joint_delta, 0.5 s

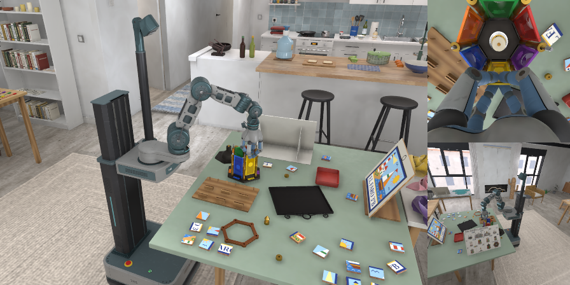R joints -1 -28 19 103 -3 59 29, 554 194 957, -2 2 -100, 100 3 -2, 6, tips 0 -12 156, 12 0 156, 0 13 157, -13 0 156. Torso joints 587. Base. Camera 950 -1283 1801, -34 82 -45, 92 38 0

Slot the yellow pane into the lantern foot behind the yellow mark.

R500499509508501483499494t500510495i485500491m500484490r516500490 B500500500
